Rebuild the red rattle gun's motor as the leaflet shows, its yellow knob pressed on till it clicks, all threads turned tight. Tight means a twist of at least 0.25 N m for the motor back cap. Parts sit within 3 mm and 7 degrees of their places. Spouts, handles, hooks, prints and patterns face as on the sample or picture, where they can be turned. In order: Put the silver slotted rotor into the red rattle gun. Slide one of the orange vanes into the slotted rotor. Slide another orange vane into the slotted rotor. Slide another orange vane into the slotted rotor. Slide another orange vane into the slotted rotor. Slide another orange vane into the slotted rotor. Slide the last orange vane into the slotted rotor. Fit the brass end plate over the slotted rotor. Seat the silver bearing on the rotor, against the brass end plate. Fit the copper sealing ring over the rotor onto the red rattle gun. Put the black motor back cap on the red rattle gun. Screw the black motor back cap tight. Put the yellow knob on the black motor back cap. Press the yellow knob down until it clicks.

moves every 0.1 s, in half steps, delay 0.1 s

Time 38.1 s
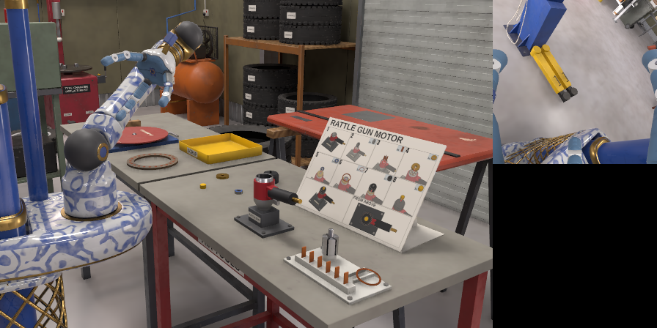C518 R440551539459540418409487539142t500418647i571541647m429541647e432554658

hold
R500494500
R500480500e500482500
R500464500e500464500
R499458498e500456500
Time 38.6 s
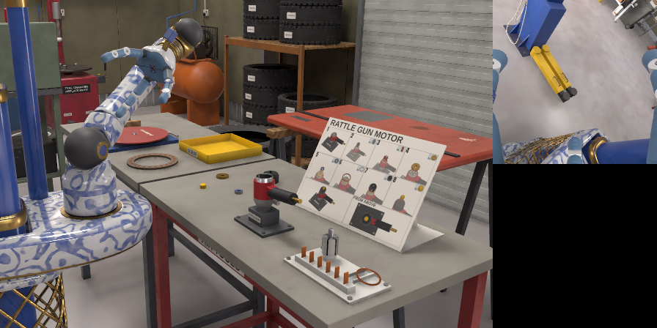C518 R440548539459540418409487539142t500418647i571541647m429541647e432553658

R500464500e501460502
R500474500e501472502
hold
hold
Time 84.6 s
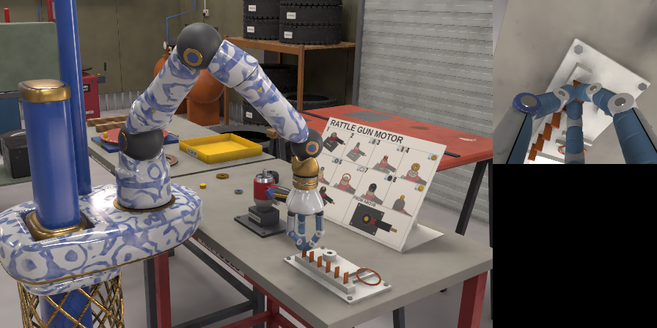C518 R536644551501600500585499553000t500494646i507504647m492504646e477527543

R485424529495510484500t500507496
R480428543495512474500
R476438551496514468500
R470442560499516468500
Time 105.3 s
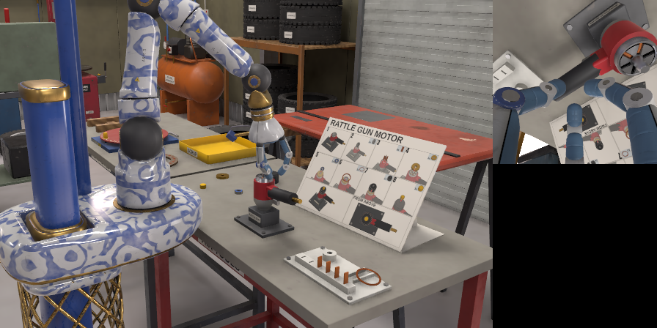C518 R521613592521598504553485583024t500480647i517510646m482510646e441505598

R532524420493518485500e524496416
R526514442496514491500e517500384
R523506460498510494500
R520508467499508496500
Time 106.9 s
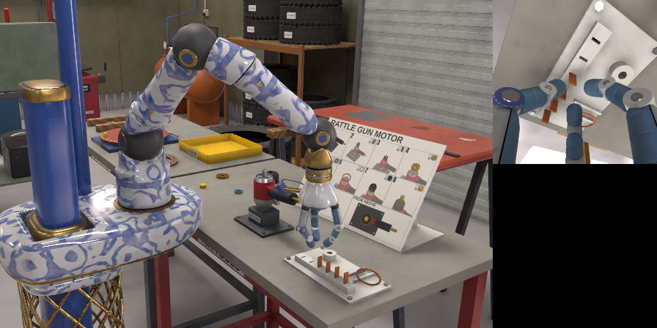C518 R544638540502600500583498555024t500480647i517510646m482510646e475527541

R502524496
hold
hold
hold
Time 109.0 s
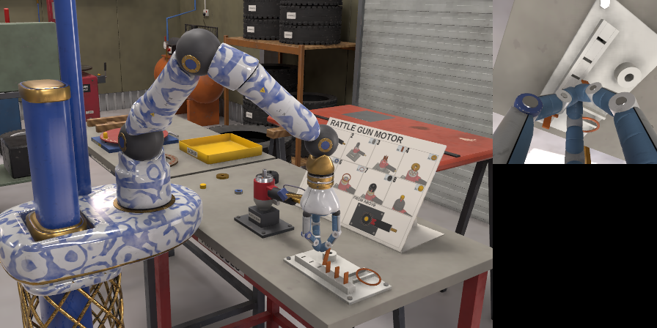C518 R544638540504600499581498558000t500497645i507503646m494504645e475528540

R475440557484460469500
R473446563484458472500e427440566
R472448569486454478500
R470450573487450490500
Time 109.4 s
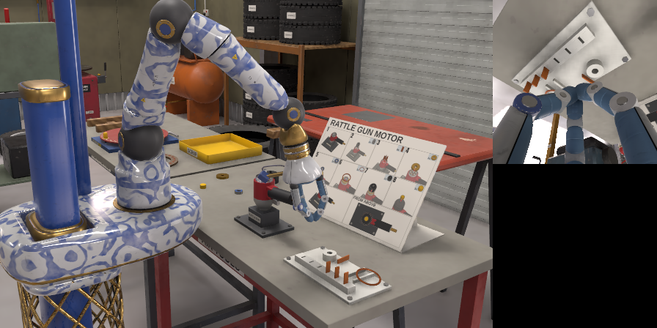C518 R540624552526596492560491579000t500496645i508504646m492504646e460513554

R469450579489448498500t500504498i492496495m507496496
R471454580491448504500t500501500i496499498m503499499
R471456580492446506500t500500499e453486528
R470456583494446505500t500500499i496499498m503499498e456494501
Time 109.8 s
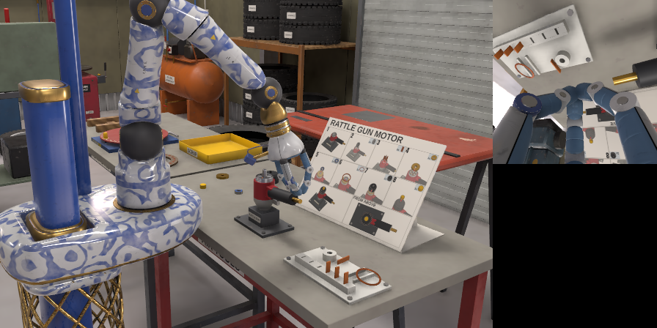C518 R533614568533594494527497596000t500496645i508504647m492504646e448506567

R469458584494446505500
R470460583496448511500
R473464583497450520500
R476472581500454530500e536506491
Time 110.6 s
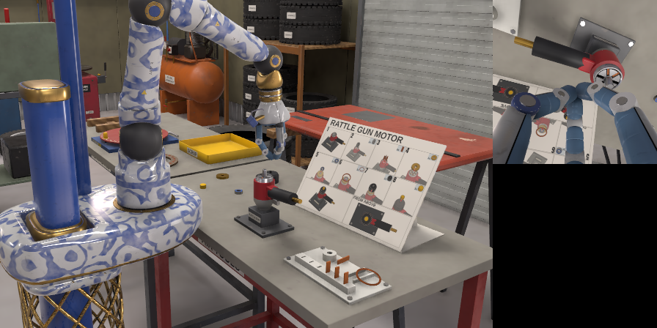C518 R521603602507600505458499591001t500494646i508504648m492505647e451507566

R491544524500484507500t500502498i493497496m506497496
R496530505
Rt500503499
hold
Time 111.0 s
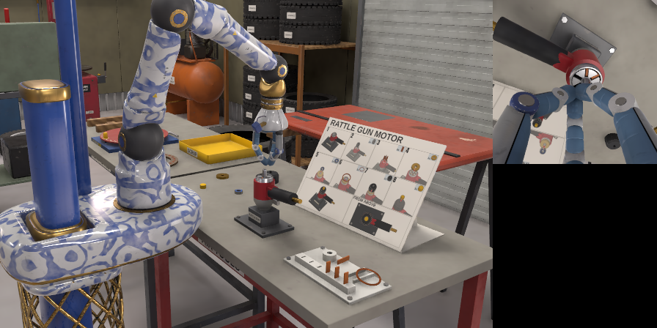C518 R518610609498600504446495584000t500493646i507504647m493504647e461510565

hold
R513490488500508497500
R525484471501518494500t500500499i497499498m502499498
R541492451501530482500t500495500i502502499m498501499
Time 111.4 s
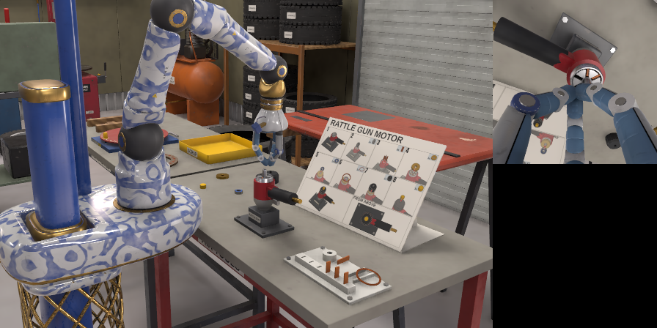C518 R519609609499600505448496585000t500494646i507504647m493504647e460510565

R551506438503538470500t500492501i506504500m495503500
R558516431504544462500t500492501
R560524427505548461500
R563532427505552471500t500499500
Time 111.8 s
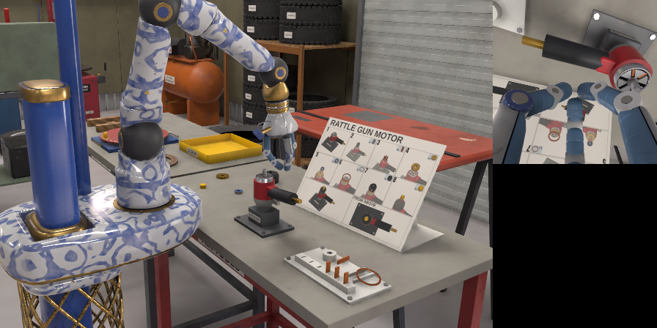C518 R530610596518598505471501596010t500486646i511507647m489506646e453507568

R564536426508554484500
R565542428510556490500t500501500i500499500
R564544429511556494500
R564548432510556497500
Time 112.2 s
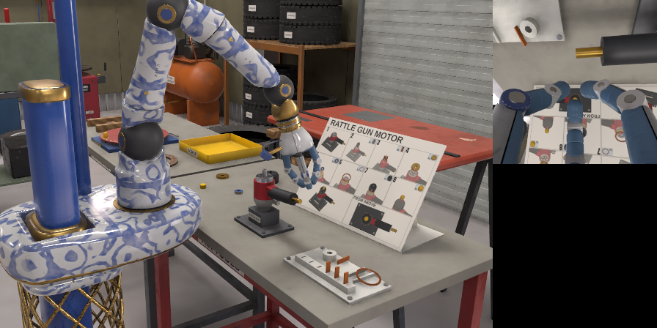C518 R544617580533594500509497600014t500485646i513508647m488507647e459509565

R562552433507556502500
R555550443497552520500e588550481
R546544455486544538500e606566487
R539540465479536549500e615580503
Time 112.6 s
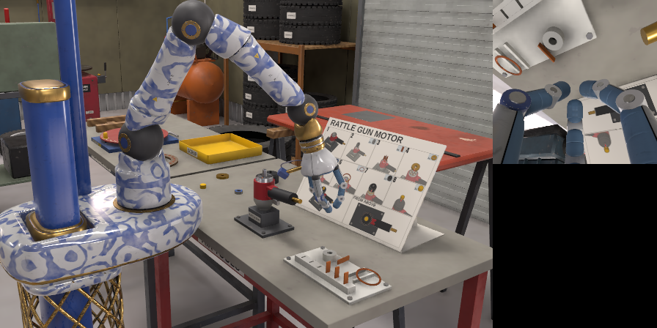C518 R555627567527596492546494589013t500486646i513507647m488507647e475518560

R533538475474532552500e619594520
R529538478472530552500
R527542479470528553500
R527548482468526550500
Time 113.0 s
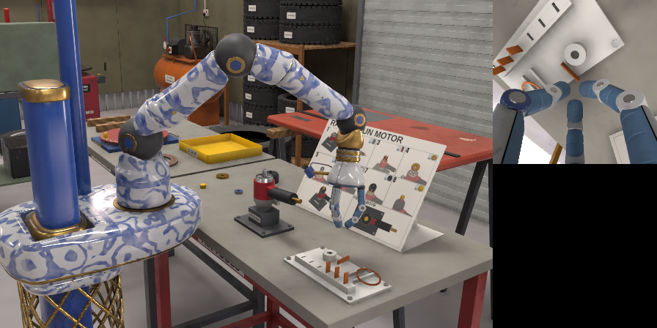C518 R562635559487596475562527573013t500486646i513507647m488507647e499537562

R523554485467526545500
R512554489471522532500
R501550492481516517500
R498532494489508506500
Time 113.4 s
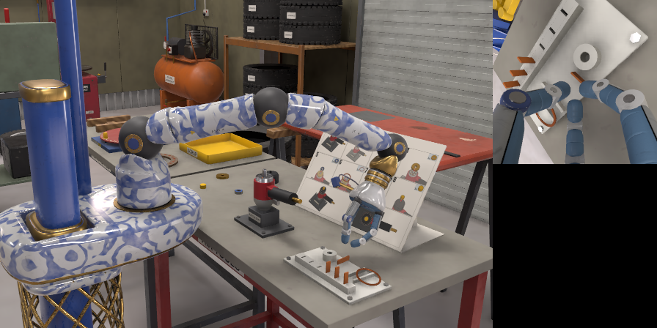C518 R565645556453580462560560553013t500486646i513507647m488507647e517569574

hold
R501502502498500501500
hold
R498500501
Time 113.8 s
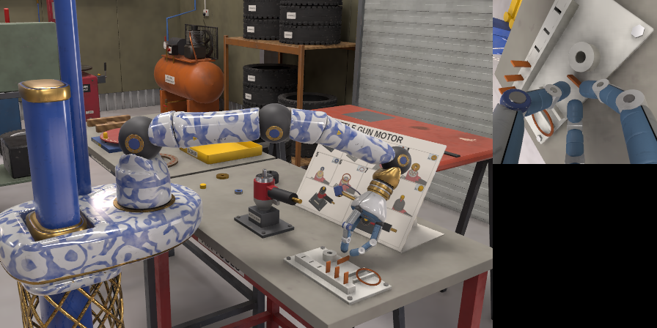C518 R565649555450577461561564548013t500486646i513507647m488507647e519576576

hold
hold
R500508500
R502514499
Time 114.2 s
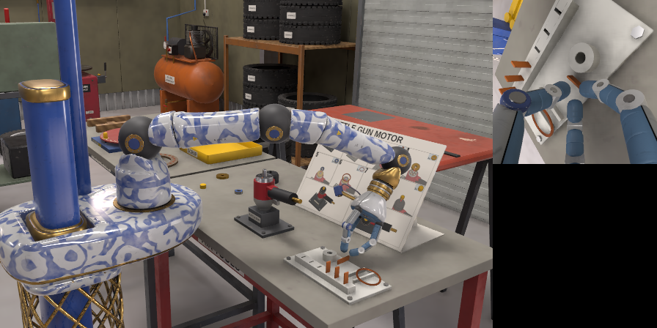C518 R565649555450577460560564547013t500486646i513507647m488507647e519576576

R502518499
R500518500
R500514500
R500508500
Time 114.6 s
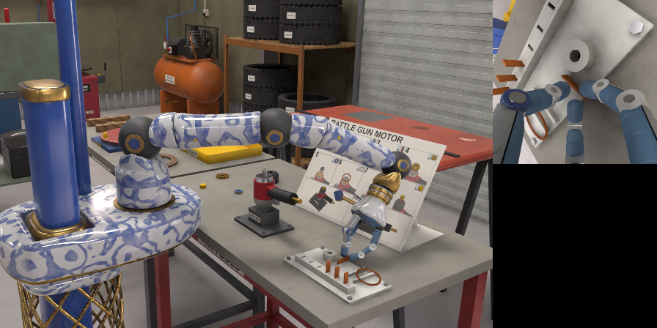C518 R565652555450577460560564548013t500486646i513507647m488507647e519579576

R500504500
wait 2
Rt500497499i497500500m503499500
Ri496501500
Rt500497499i496501500m503500500
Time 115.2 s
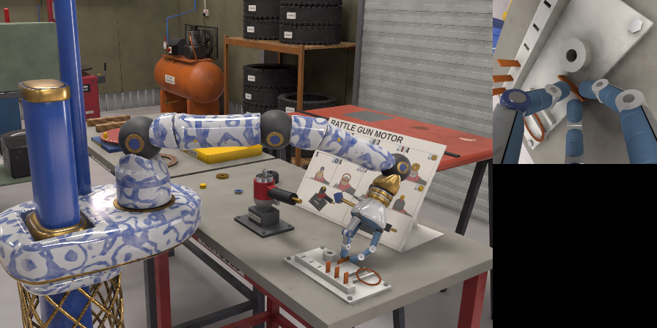C518 R565653555450577460560564548012t500485646i512506647m488506646e519580576

Rt500496499i496501500m503499500
Rt500496500i496501500
Rt500495500i497500500m502498500
Rt500494501i497499500m502498500
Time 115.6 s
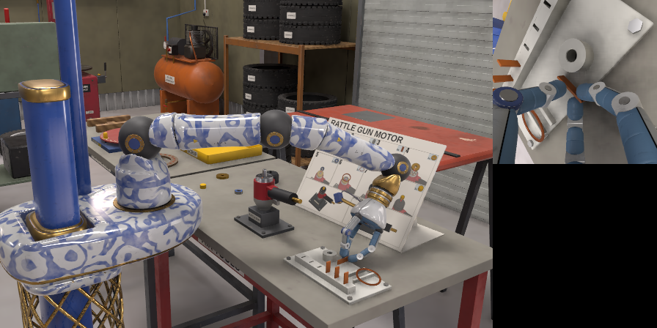C518 R565653555450577460560564548011t500481645i508506647m491506647e519580576

Rt500494501i497498500
Rt500494501i497497500m503499500
Rt500494501i497497499m504499500
Rt500494500i498498498m506500498
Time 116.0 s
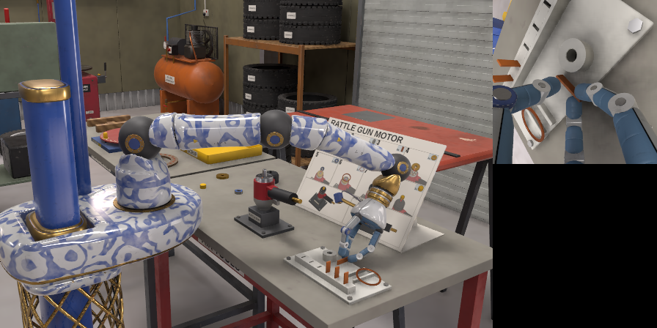C518 R565653555450577460560564548014t500473646i507504648m491504648e519580576

Rt500495500i501501499m506501497
Ri502503500m505503498
R500494500i500504499
R500488500
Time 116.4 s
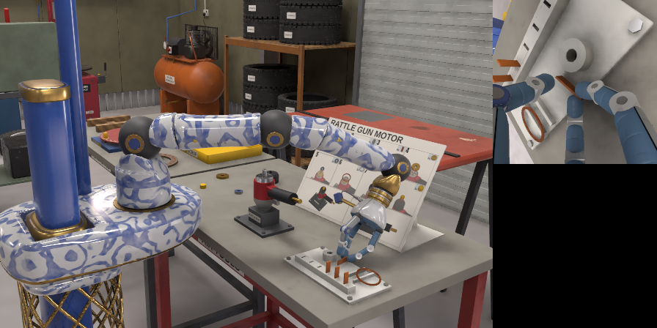C518 R565654555450577460560564548019t500467646i510504648m494505647e519580576

R500482500
R500478500
R500472500
R499472498
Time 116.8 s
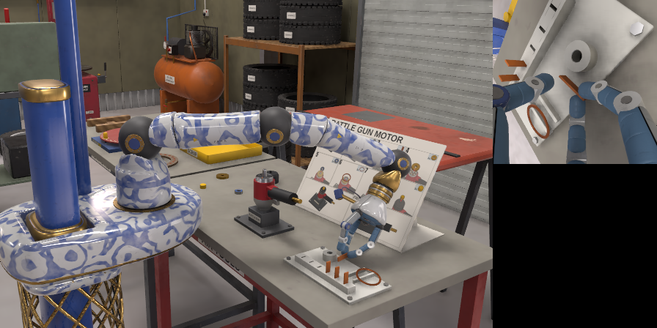C518 R565651555450577460560564548021t500467646i511507647m494507647e519577576

R499484498
R500494500
hold
hold
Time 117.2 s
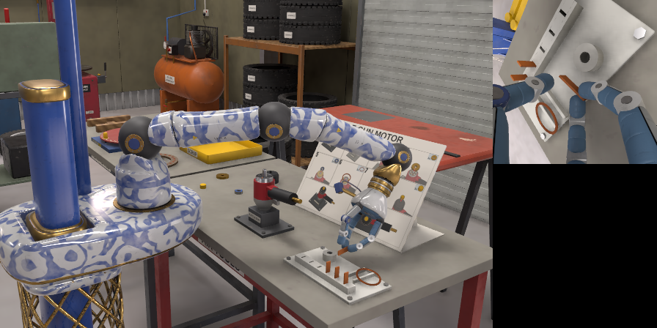C518 R565647555450577461560564548021t500467646i511507647m495507647e519575576

R495476504496506491500
R490450510488510481500
R481434522485514474500e468392491
R475436529485518471500
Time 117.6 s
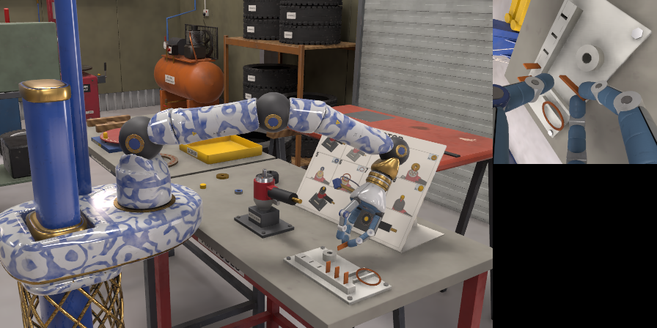C518 R564642556453578459566562543021t500467646i511507647m495507647e517566575

R468440534485520471500
R466446538485520471500
R466452541487520470500
R465456539489520468500
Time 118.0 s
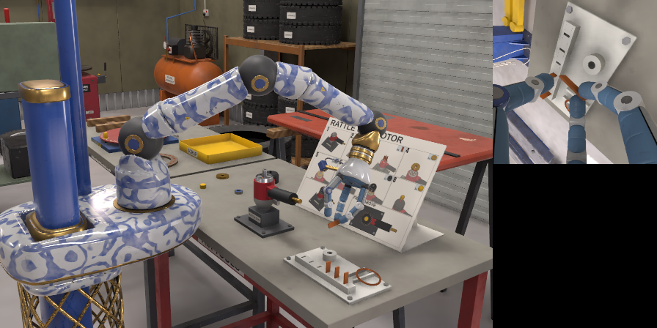C518 R559630563465582455583549527021t500467646i511507647m495507647e508545576

R465460539489520468500
R466462541489520468500
R465464539490520470500
R465466539491520469500
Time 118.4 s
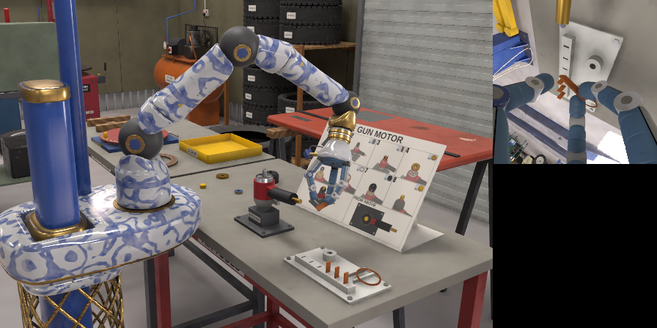C518 R552621571479585452595529510021t500467646i511507647m495507647e496529582

R463466541493520468500
R464468542493520468500
R466472541493520468500
R466474541496522468500
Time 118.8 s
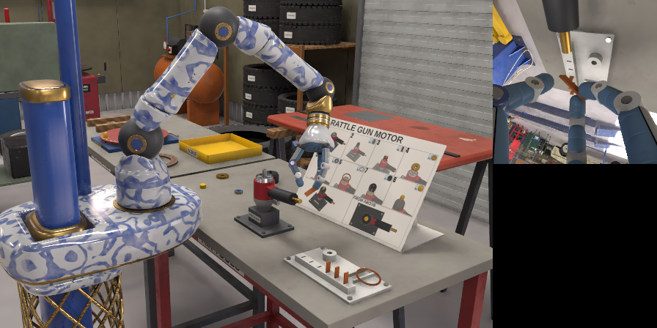C518 R544614580492585449600506495021t500467646i511507647m495507647e484519587

R463474541496522468500
R461474542496520468500
R463476543497520467500
R464478542499520466500
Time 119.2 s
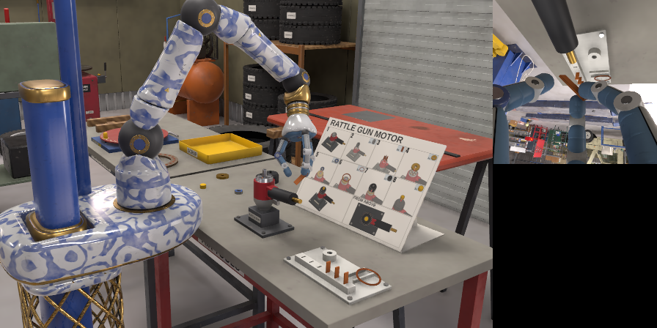C518 R537609588505584446596481481021t500467646i511507647m495507647e472512592

R463480543500520467500
R460480546500518467500
R460482546499518466500
R460484546502518466500
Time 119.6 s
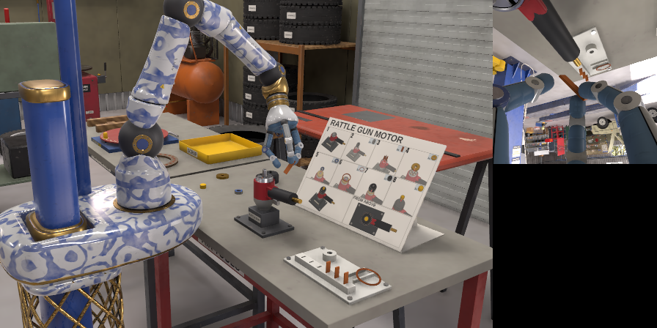C518 R530604598518581444585458468021t500467646i511507647m495507647e462509595

R459486549503520465500
R456488551503518465500
R454494552503518465500
R453502554506518465500
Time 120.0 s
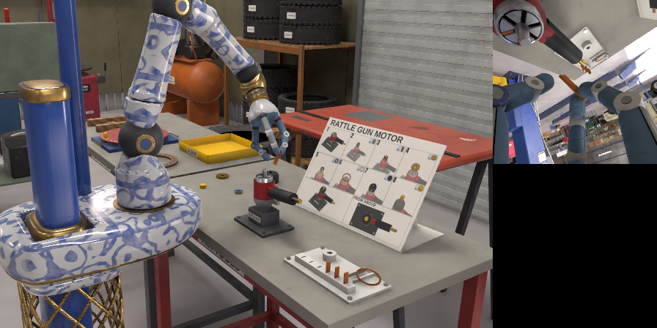C518 R521601608531575442567439457021t500467646i511507647m495507647e455507597

R456518551507516467500e511506524
R461534545506516468500
R478544527505512474500
R492544509504508482500
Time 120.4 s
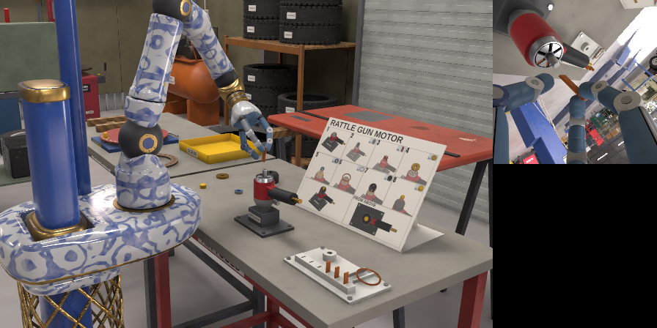C518 R512604618542568440544427448021t500467646i511507647m495507647e457508602

R500528497503504490500
hold
hold
hold
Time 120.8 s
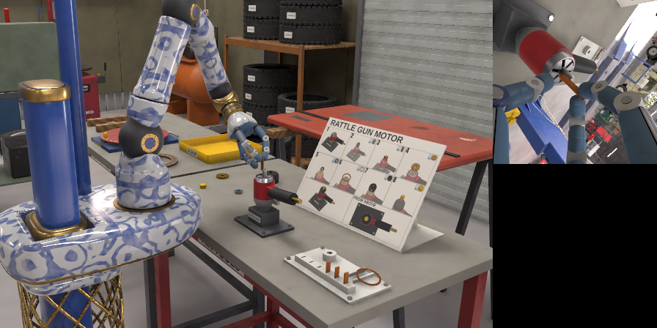C518 R511610620546565440536424445021t500467646i511507647m495507647e460510606

R500504500500504500500
R500510500498506501500
R500514500498506501500
R500512500
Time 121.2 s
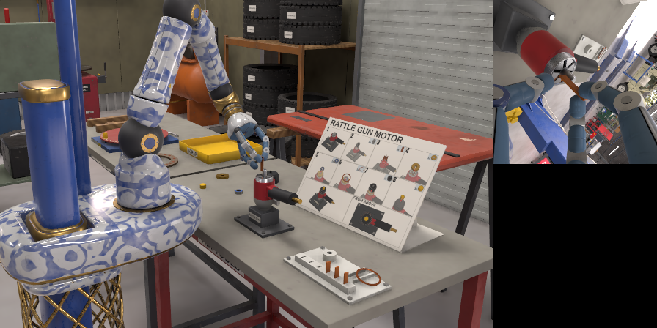C518 R511611619544565438535424445021t500467646i511507647m495507647e462511607

R499512498
R500512500
R500508500
hold
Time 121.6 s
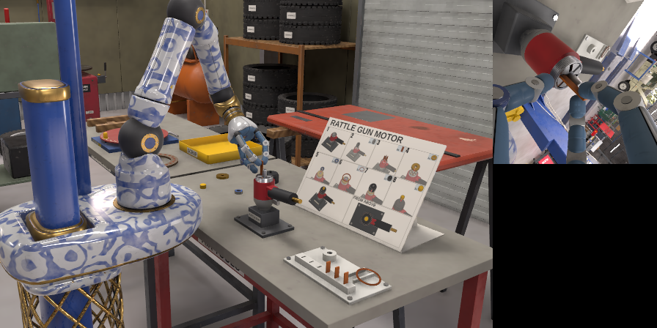C518 R511614619543565438534424445021t500467646i511507647m495507647e464512609

hold
hold
R502506499500498500500
R502514499500496500500
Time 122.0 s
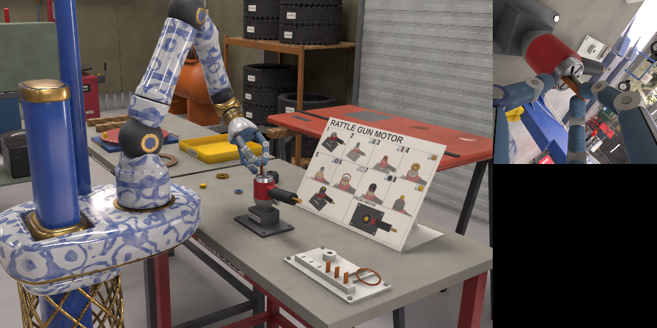C518 R511615619544565438534424445021t500467646i511507647m495507647e464512609

R500518500500496500500
R499518498500496500500
R499516498
R500512500
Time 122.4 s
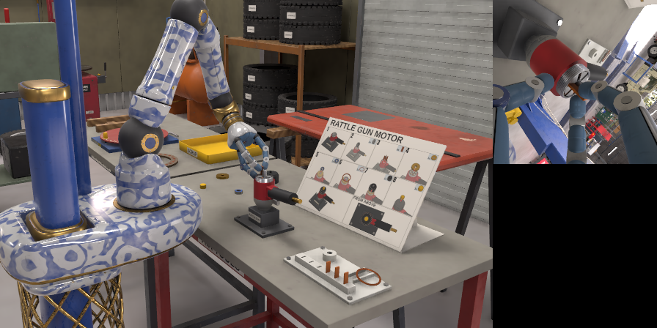C518 R511618619545565439536424446021t500467646i511507647m495507647e465513610

R500506500
R500502500
hold
hold
